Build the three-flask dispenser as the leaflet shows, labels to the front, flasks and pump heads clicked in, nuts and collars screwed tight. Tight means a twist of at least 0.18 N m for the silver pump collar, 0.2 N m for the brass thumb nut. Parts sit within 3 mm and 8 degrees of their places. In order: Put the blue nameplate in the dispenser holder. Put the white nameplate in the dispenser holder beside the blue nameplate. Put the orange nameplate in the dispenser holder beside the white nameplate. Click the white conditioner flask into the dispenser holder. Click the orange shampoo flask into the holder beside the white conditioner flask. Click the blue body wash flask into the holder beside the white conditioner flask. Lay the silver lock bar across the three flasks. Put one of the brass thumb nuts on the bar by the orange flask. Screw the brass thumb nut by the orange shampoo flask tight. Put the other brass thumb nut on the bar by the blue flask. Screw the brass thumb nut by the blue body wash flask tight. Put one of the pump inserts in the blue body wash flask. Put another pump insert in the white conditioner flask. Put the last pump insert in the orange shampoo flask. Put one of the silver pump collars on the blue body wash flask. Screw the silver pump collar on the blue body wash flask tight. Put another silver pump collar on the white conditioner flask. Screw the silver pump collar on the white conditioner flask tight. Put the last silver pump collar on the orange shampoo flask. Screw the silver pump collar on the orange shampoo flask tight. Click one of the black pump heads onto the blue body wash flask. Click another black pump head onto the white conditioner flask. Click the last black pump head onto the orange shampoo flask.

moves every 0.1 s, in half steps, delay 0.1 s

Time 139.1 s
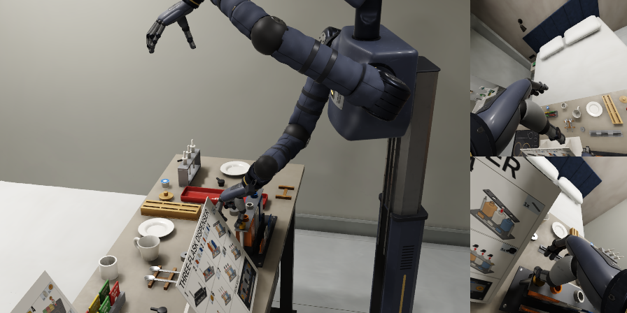C526 R494757661499600499405499532028t532528623i524572625m506572625r490540566l479540560e550717729 L454624687500600500599500512096t515512623i521394624m504394625r487393622l472396602e521600626

R532502493t477491502
R529502485t475485503
R529502490t474479503
R531500497t471475502
R530502505t470471501
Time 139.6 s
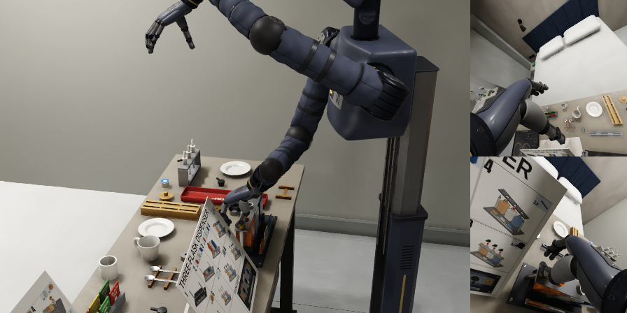C526 R497757657498600499405499532016t524541620i524572625m506572625r490540566l479540560e552717725 L453624688500600500599500512096t515512623i521394624m504394625r487393622l472396602e521600626

Rt470471500
Rt492489499
Rt513504502
Rt519510503
Rt515509502
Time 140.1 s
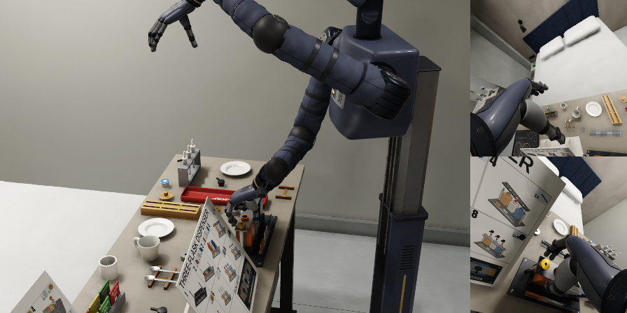C526 R502757658499600500405499531045t500512623i524572625m506572625r490540566l479540560e554718726 L455623689500600500599500512096t515512623i521394624m504394625r487393622l472396602e521600626

R500500497
R501500498t503503500
hold
hold
R498500499
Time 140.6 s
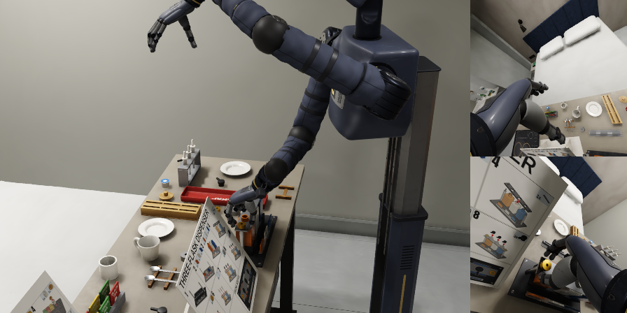C526 R501757658499600500405499531035t515522625i524572625m506572625r490540566l479540560e553718726 L455623688500600500599500512096t515512623i521394624m504394625r487393622l472396602e521600626

hold
R501498498500476500500t500502500i500499500m500499500
R501498498500434500500t500508498i500496499m500496499r500500499l500500499e470492569
R499500502500406500500t500505500i500493500m500493500r500499500l500499500
R500500503498398499500t500504500i500496500m500495500r500499500
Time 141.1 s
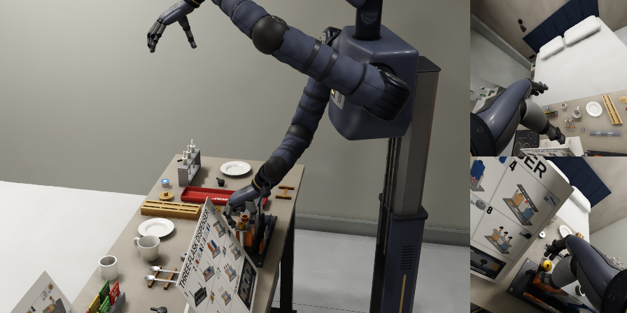C526 R501757657500600500400499509031t515524624i524571625m506571625r490540566l479540560e551717732 L454624687500600500599500512096t515512623i521394624m504394625r487393622l472396602e521600626

R500498503498420499500t500497501i500497501m500496501r500500501e453468578
R500498500499460502500i500496500m500495500r500501500
Rt500505499i500498499m500498499
Rt501514497i499494498m500495498r500500497l501501498
R500500500498518499500t501521495i499493498m500493497r500500497l501500497
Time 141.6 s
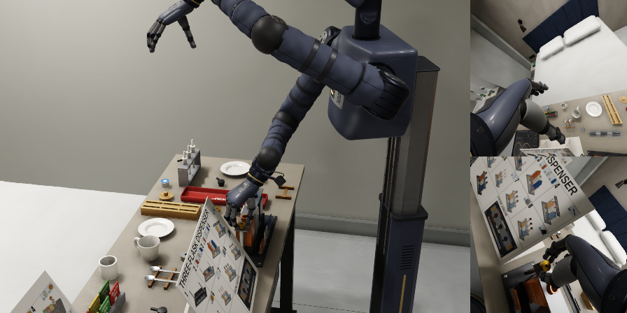C526 R501757657499600500411499455023t515525624i524563625m506563625r490540566l479539560e542712748 L454624688500600500599500512096t515512623i521394624m504394625r487393622l472396602e521600626

R499500502498548499500t502519494i499493498r500500497
R497500500500570500500r500500497l501500497
R496500499500578500500t502517495i499493498m500493497r500500497e536522423
R498498499502578501500t501509498i500497499m500496499r500500499l500500499
R498498499502578501500t500500501i500501500m500501500r500500502l500500502
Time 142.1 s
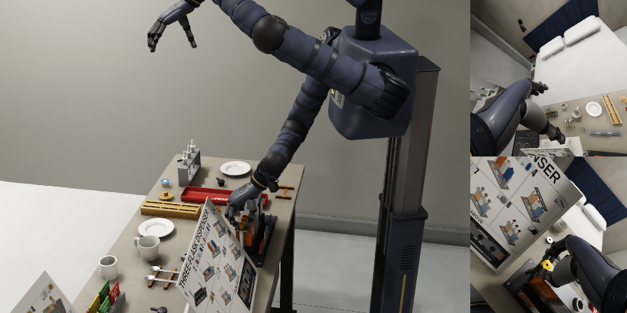C526 R501757657500600499400500498016t515530624i523561624m506562624r490540562l480539556e550717736 L454624688500600500599500512096t515512623i521394624m504394625r487393622l472396602e521600626

R500500500500562500500t500499500i500502500m500502500r500500502
R500500500500532500500t501498500i500503500m500503500
R500500500503492500500t501497499i500504500m500503500
R500500500502452501500e477496552
R499500502500430500500m500503500
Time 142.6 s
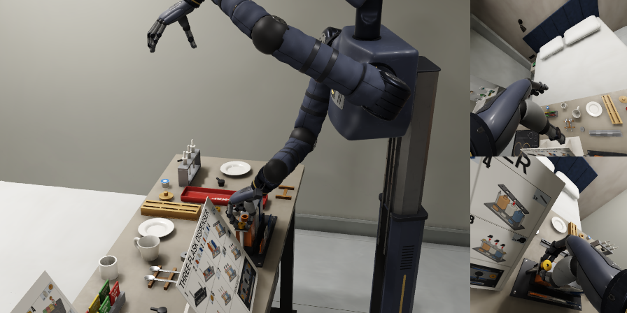C526 R501757657500600500406500535023t514527624i524564624m506565625r490540563l479539557e554718724 L454624688500600500599500512096t515512623i521394624m504394625r487393622l472396602e521600626

R499500502500424500500t500499500i500502500r500500502l500500501
R500498500500422500500t500504501i500498501m500496501r500500503l500500502
R501498498498422499500i500498501m500496501e454472576
R501498498498440499500t500501501m500496501
R499500502500472500500t500502499i500501500m500499499
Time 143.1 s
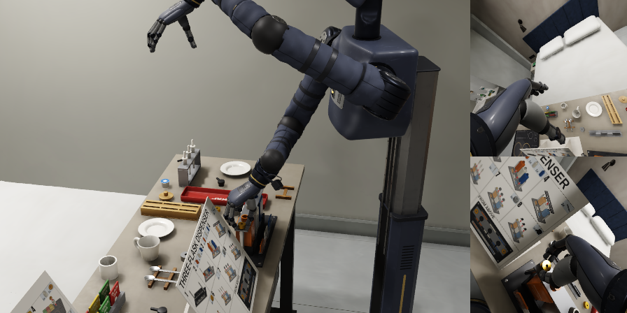C526 R501757657500600500406500466023t515526625i524565625m506565626r490540566l479539559e545714744 L454624688500600500599500512096t515512623i521394624m504394625r487393622l472396602e521600626

Rt501507498i500499499m500498498r500500499
R500500500498498499500t501514496i499495498m500495497r500500497l500500498
R500498497498516499500t502520494i499492498m500493497
R498498499499548502500r500500497l501500497
R497498497499570502500m500494498r500500497
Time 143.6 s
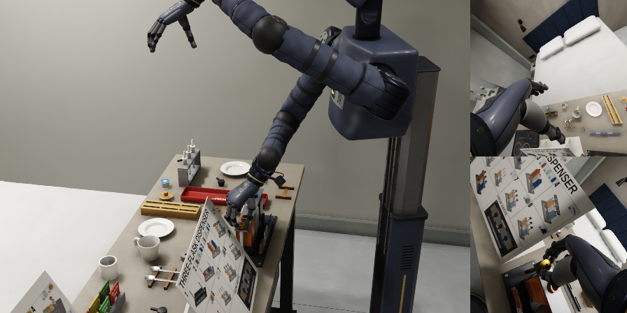C526 R501757658500600500410500456018t515529624i523562624m506562624r490540564l479539558e543713747 L454624688500600500599500512096t515512623i521394624m504394625r487393622l472396602e521600626

R497498497500578500500l501501497e536522423
R497498497500580500500t501509498i500498499m500497499r500500499l500500499
R498498499500580500500t501500500i500501500m500500499r500500502l499500501
R498498499502562501500t501499500i500502500m500501500r500500502
R498498499502530501500t502498500i500504501m500502500
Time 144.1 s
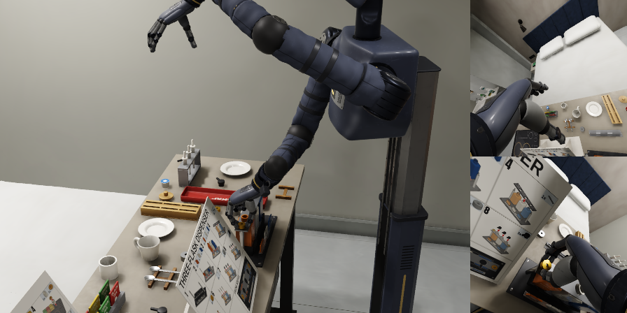C526 R501757658500600499404500526018t513528624i524562624m507562624r491540562l479539555e554718727 L454623688500600500599500512096t515512623i521394624m504394625r487393622l472396602e521600626

R500500500500492500500t501498500i500503500m500502500e491496511
R500500500500454500500
R499500502502430501500i500501500
R502500501500422500500t500499500i500502500m500503500r500500501l501500501
R502500501500422500500t500501500i500498501m500497501r499500503l501500503e461480580
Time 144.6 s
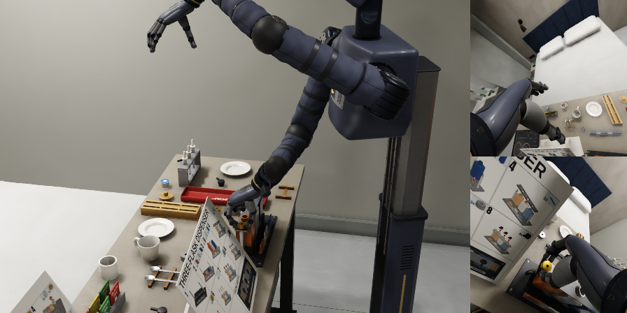C526 R501757657499600500400499510024t515525624i523565624m507565624r491540563l478539557e551717732 L454624688500600500599500512096t515512623i521394624m504394625r487393622l472396602e521600626

R501500498500422500500t500500501m500497501
R501498498498440499500
R500498500498472499500t500503500i500499500m499500500
Rt501511498i500497499m499497499r500501499l500500499
Rt501517495i499493498m499494497r500500497l500500497
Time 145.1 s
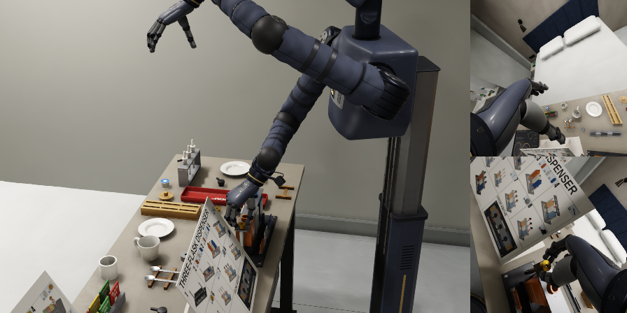C526 R501757657500600500411500455022t515525625i523563625m507563625r490540566l479539559e543712747 L454624688500600500599500512096t515512623i521394624m504394625r487393622l472396602e521600626

Rt502521494i499492498m500492497l501500497
Rm500492497r500500497
Ri499493498r500500497l501501498
Ri499494498l500500498
Rr500500497l500500498
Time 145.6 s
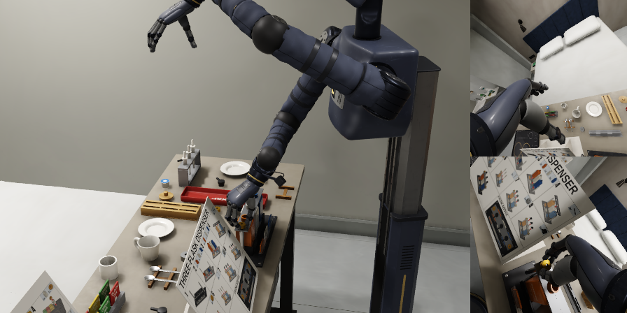C526 R501757657500600500411500455016t516529624i523560625m506561624r490540562l479540556e543712748 L454624688500600500599500512096t515512623i521394624m504394625r487393622l472396602e521600626

R498498499500516500500t501518494r500501497l500500498
R498498499500548500500
R498498499500570500500r500501497l500501498e536526436
R497498500500578500500
R497498500502578501500t502509498i500498499m500496498r500500499
